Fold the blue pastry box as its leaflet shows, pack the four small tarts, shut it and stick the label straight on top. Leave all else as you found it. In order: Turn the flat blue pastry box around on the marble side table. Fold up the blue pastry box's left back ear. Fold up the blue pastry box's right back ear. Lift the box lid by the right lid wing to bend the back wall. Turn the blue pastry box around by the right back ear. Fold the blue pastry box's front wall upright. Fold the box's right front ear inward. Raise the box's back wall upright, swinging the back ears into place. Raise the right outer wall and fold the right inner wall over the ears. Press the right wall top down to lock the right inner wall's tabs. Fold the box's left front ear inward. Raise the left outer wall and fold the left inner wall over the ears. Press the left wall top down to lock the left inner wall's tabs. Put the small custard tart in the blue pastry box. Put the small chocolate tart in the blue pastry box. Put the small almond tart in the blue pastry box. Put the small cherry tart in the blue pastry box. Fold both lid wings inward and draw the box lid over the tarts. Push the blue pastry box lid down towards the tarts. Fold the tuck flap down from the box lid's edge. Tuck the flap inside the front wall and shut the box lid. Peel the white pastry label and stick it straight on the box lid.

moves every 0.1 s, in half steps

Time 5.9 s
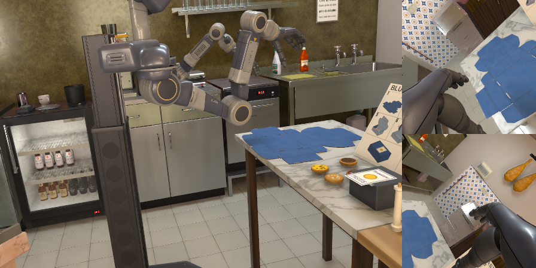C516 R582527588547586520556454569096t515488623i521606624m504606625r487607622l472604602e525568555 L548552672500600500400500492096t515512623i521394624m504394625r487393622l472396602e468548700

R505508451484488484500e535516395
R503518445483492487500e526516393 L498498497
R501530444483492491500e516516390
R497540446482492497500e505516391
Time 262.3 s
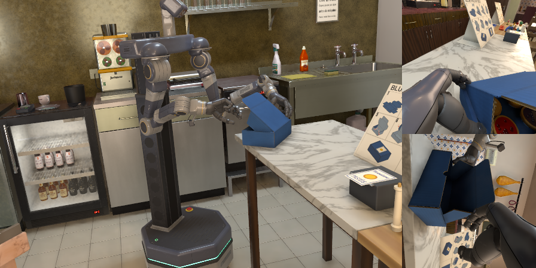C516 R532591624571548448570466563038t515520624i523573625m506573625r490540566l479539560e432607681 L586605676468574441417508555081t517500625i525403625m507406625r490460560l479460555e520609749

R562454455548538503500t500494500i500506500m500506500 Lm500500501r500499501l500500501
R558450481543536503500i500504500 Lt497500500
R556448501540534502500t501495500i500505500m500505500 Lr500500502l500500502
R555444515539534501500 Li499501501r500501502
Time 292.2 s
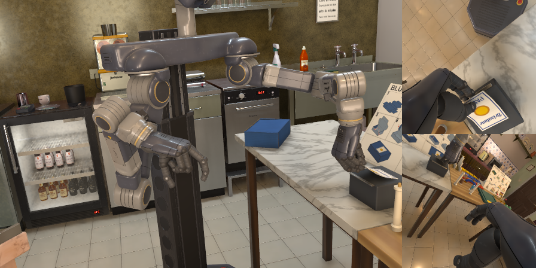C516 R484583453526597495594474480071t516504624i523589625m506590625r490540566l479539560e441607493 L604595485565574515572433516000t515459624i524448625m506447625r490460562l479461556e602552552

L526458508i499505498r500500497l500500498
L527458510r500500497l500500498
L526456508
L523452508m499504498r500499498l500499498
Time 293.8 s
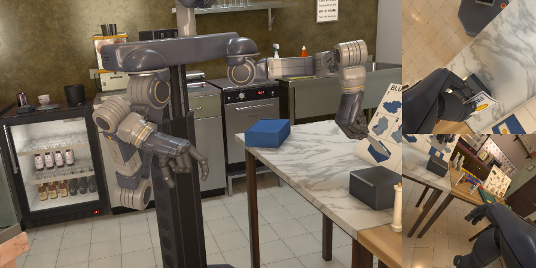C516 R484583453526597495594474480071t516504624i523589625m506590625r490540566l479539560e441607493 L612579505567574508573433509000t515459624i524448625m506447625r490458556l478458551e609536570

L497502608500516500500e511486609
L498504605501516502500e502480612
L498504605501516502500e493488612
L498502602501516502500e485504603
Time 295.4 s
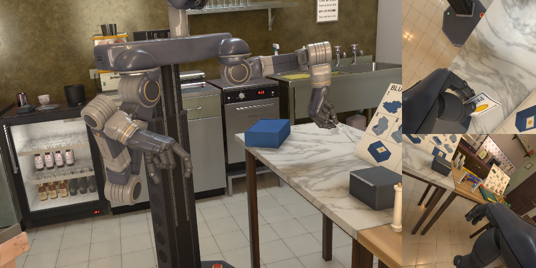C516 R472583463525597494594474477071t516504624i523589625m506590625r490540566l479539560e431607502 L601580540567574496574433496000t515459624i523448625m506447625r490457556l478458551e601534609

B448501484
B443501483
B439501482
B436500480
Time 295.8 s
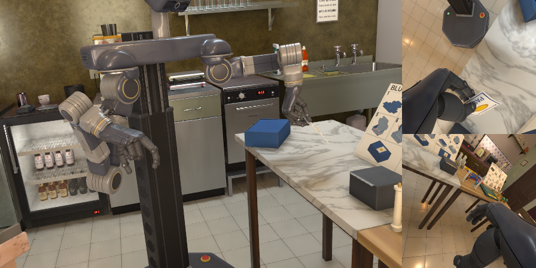C516 R449583483525597492592474472071t516504624i523589625m506590625r490540566l479539560e412607524 L583580553567574492574433492000t515459624i523448625m506447625r490457556l478458551e587534622

B434501480
B433501480
B434501480
B437500480
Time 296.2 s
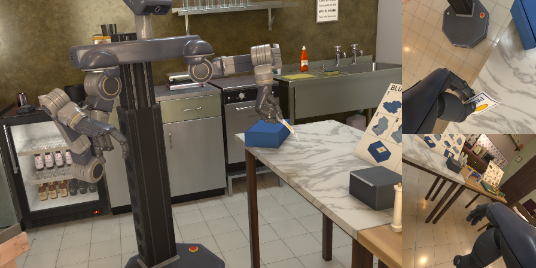C516 R425583508525596491590474466071t516504624i523589625m506590625r490540566l479539560e390607551 L562580569566574488573433487000t515459624i523448625m506447625r490457556l478458551e571534637

B441501482
B446501484
B452500486
B460500487
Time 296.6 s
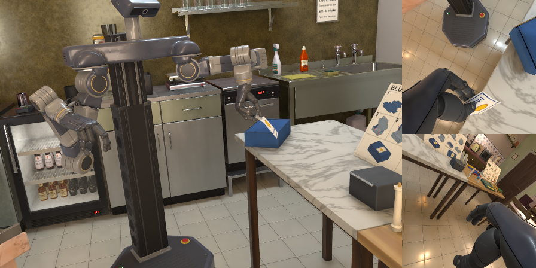C516 R407583529524596489589474462071t516504624i523589625m506590625r490540566l479539560e373607574 L547580583565574485572433484000t515459624i523448625m506447625r490457556l478458551e559534651

B468500490
B477500493
B487500496
B495501498
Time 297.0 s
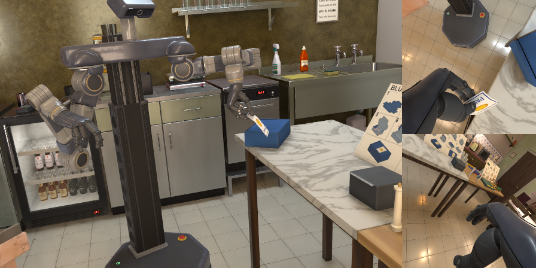C516 R400583537524596489588474460071t516504624i523589625m506590625r490540566l479539560e366607585 L541580588565574483572433482000t515459624i523448625m506447625r490457556l478458551e554534657

B496505498
B490513495
B482521491
B475528487
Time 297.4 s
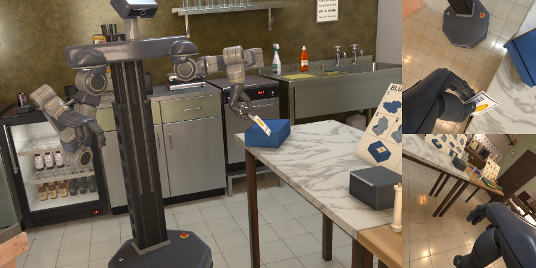C516 R401584544524597489587474458071t516504624i523589625m506590625r490540566l479539560e368607592 L543580592565574483572433480000t515459624i523448625m506447625r490457556l478458551e556534662

B470535484
B466541482
Lt500491497m500503499 B463545481
B460548479
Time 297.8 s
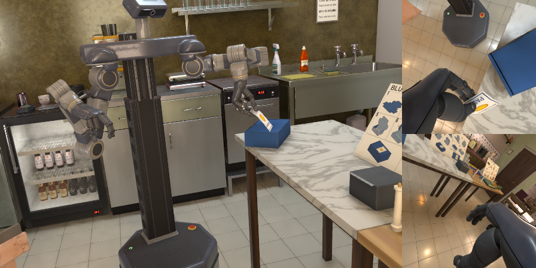C516 R404583569523597487584474453071t516504624i523589625m506590625r490540566l479539560e373607616 L549580609564574479570433477000t515459624i523448625m506447625r490457556l478458551e565534676

B459550478
B459550478
B459550478
B460548479
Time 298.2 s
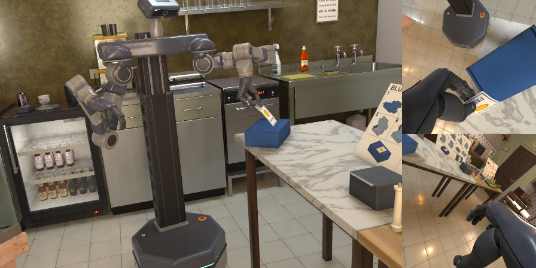C516 R409583598522596486581474447071t516504624i523589625m506590625r490540566l479539560e381607647 L557580628562574474569433472000t515459624i523448625m506447625r490457556l478458551e577534693

B463545480
B467540482
B471535484
B476528488
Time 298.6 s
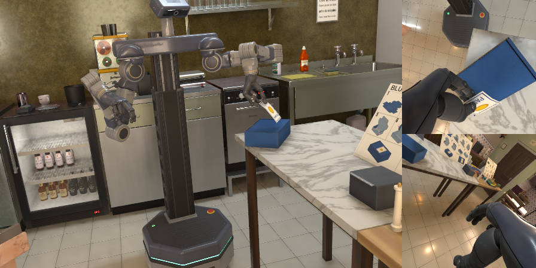C516 R415583620521597484578474443071t516504624i523589625m506590625r490540566l479539560e390607671 L564580642560574471567433468000t515459624i523448625m506447625r490457556l478458551e588534706

B482521491
B489513494
B495505497
hold
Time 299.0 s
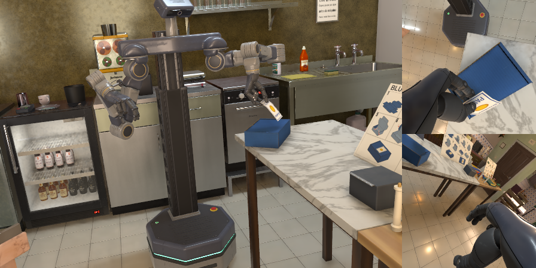C516 R417583626521597484577474442071t516504624i523589625m506590625r490540566l479539560e393607680 L566580646560574470567433467000t515459624i523448625m506447625r490457556l478458551e592534711

hold
hold
hold
hold
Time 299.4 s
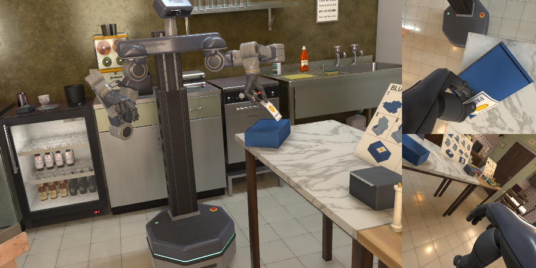C516 R416583625521597484577474442071t516504624i523589625m506590625r490540566l479539560e393607680 L565580645560574470567433467000t515459624i523448625m506447625r490457556l478458551e592534711

hold
hold
hold
L499498507
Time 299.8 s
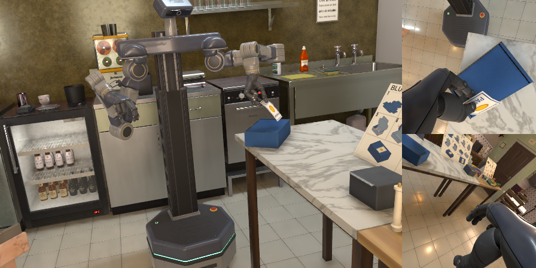C516 R416583625521597484577474442071t516504624i523589625m506590625r490540566l479539560e393607680 L565580646560574470567433467000t515459624i523448625m506447625r490457556l478458551e592534711

L500498512
hold
L500500504
hold
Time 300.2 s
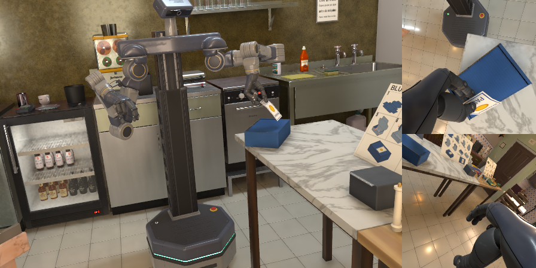C516 R416583625521597484577474442071t516504624i523589625m506590625r490540566l479539560e393607680 L565580647560574470567433467000t515459624i523448625m506447625r490457556l478458551e592534712

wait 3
L498498501
hold
hold
Lm500504498
hold
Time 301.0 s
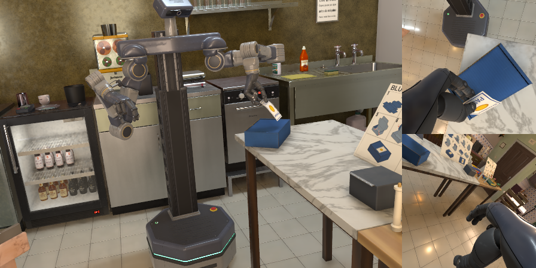C516 R416583625521597484577474442071t516504624i523589625m506590625r490540566l479539560e393607680 L565580647560574470567433467000t515459624i523448625m507447625r490457556l478458551e592534712

hold
L497518499500498500500
L495538496
L495540496500498500500
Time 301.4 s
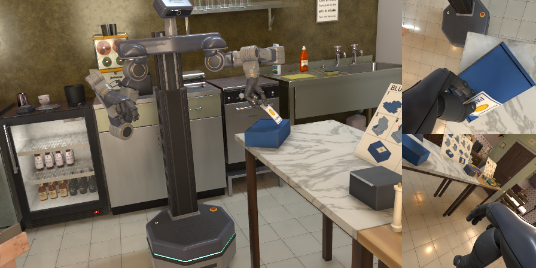C516 R416583625521597484577474442071t516504624i523589625m506590625r490540566l479539560e393607680 L565585646560574471567433468000t515459624i523448625m507447625r490457556l478458551e592536711

L496532500
L493526504
L488524507
L484526509
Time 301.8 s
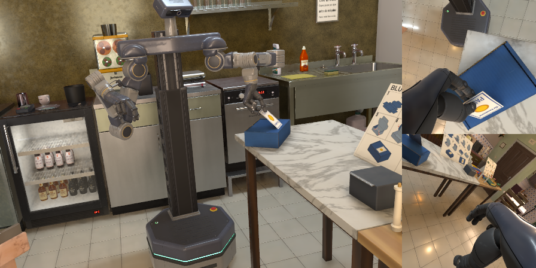C516 R416583625521597484577474442071t516504624i523589625m506590625r490540566l479539560e393607680 L563592646561574471567433468000t515459624i523448625m507447625r490457556l478458551e592540711

L479530512e498512497
L479530512e497510495
L481532511e497514495
L484534509e498516497
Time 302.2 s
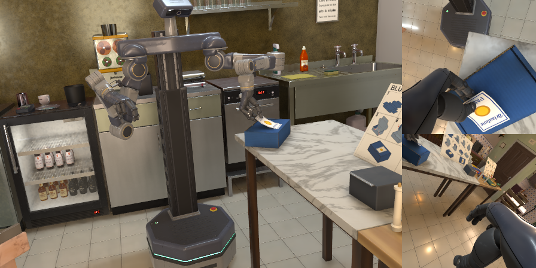C516 R416583625521597484577474442071t516504624i523589625m506590625r490540566l479539560e394607680 L559599648561574471567433468000t515459624i523448625m507447625r490457556l478458551e591543710

L488532507
L491518505
hold
hold
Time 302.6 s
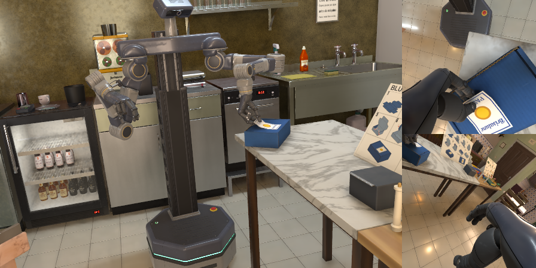C516 R416583625521597484577474442071t516504624i523589625m506590625r490540566l479539560e393607680 L558603649561574471567433468000t515459624i523448625m507447625r490457556l478458551e591545710

L501498506
L502498508501500502500t500493498i499503499
L504498507506502510500t500498499i500501499m500501499
L505498501510502522500t500501500i500499500m500499500
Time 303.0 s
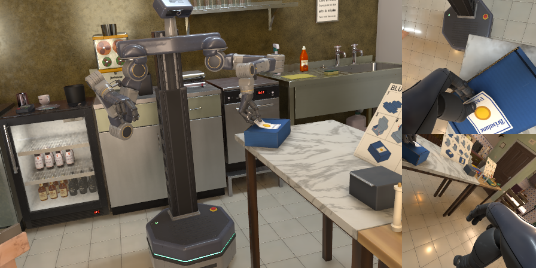C516 R416583625521597484577474442071t516504624i523589625m506590625r490540566l479539560e393607680 L558602650556578473570438465000t515460624i524448625m507447625r490457556l478458551e591546712

L507500501512500525500t500502500i500498500m500498500
L506500499512500525500t500501500i500499500m500499500
L504500500513500527500t500502500i500498500m500498500
L504498500513500527500t500503500i500496500m500497500
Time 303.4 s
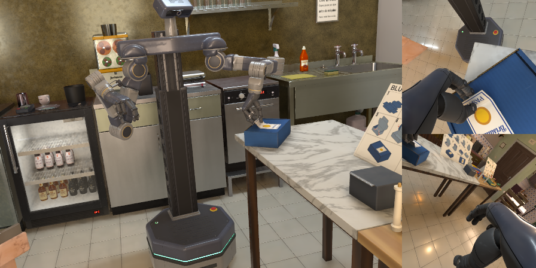C516 R416583625521597484577474442071t516504624i523589625m506590625r490540566l479539560e393607680 L559603650538591481581458460001t514462624i523446625m507445625r490457556l478458551e591549714

L504500500512502525500i500495500m500497500
L506500499512502525500t500503500i500493500m500496500r500500501
L504500500510500522500t500504500i500492500m500496500r500501502l500501501
L504500500509500516500t501505500i500491501m500496500r500502506l501502505
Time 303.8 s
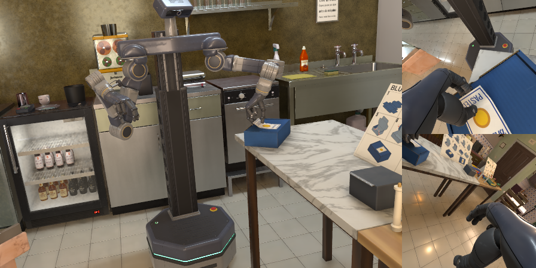C516 R416583625521597484577474442071t516504624i523589625m506590625r490540566l479539560e393607680 L560604650521597489587476457012t514466624i523439624m507439625r490458557l478459551e591552713

L504500500507500512500t501505500i501491501m500496500r500501504l500502504
L504500500506500510500t500505500m499494500r500502504l501502506
L504502500506500510500t500505500i500499500m499494500r500501505e499500494
L503502501505500513500t500505500i500499500m499493500l501500504
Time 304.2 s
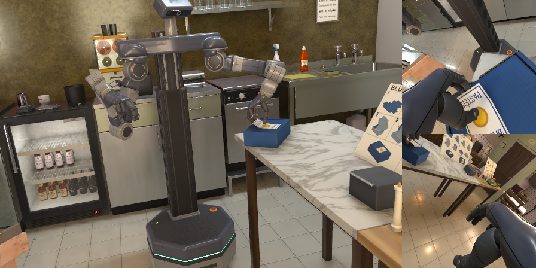C516 R416583625521597484577474442071t516504624i523589625m506590625r490540566l479539560e393607680 L560604649512599494589487456025t515472624i524432625m506433625r490460564l479461558e590553711

L502500499505500513500t500504500i500499500m500494500e499496489
L503500498507500512500t500504500i500496500r500500501l500500501
L503502498510500517500m500499500r500500501e499488482
L504506500512500525500t500504500i500495500m500499500e499486478
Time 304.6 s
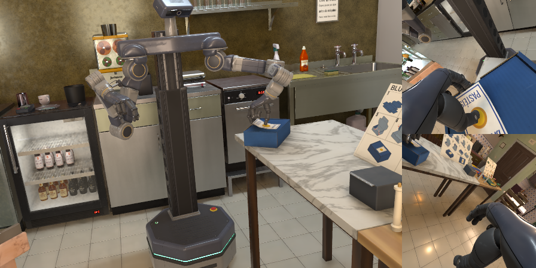C516 R416583625521597484577474442071t516504624i523589625m506590625r490540566l479539560e393607680 L561605649499600501589501455033t515476624i524429625m506428625r490460566l479461560e590552709

L504506500511500524500
L502504499509500520500t500505500i500495500m500497500e495500480
L497504502506500510500t500505501i500495500
L494504506t500507501m500496500
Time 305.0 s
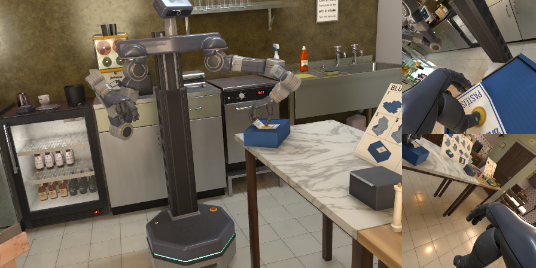C516 R416583625521597484577474442071t516504624i523589625m506590625r490540566l479539560e393607680 L560605649487599506589514456040t515480624i524423625m506425625r490460566l479461560e589551705

L492506507499500498500t500507501
L494506506t500509500i500498500m500496500
L494506506499500498500
L493506504500500496500t500509500i500497500m500496500
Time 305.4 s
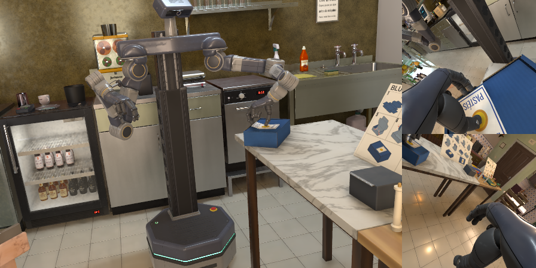C516 R416583625521597484577474442071t516504624i523589625m506590625r490540566l479539560e393607680 L559605650489599505589512456049t515486624i524421625m506421625r490460566l479461560e590551706

L495504503t500508500i500497500
L496502505t499508501m500498500
L498494504
L501488502t499507500i500498500m500498500
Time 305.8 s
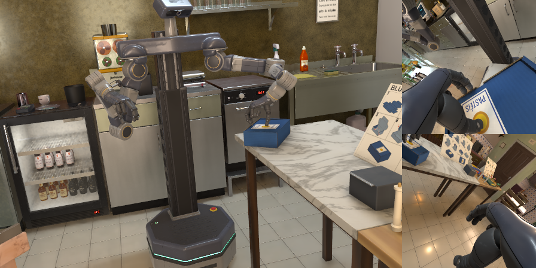C516 R416583625521597484577474442071t516504624i523589625m506590625r490540566l479539560e393607680 L558604650490599506589511456059t515493625i524419625m506419625r490460566l479461560e590551707

L503484501t500501500
L504484500i500496500m500496500
L513488495498500497500
L525494488496500493500t500502500i500494500m500494500e501482493
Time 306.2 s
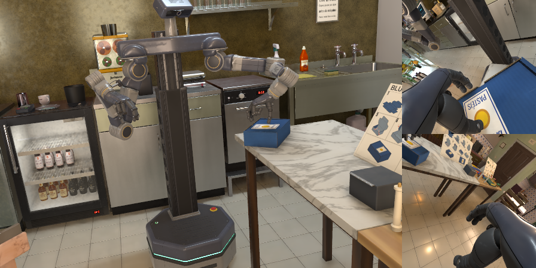C516 R416583625521597484577474442071t516504624i523589625m506590625r490540566l479539560e393607680 L561601649491600505589510456063t515493625i524415625m506415625r490460566l479461560e590550706

L530498488495500491500
L528502489495500491500t500503500i500496500m500496500
L518510492495500491500
L505518497494500490500
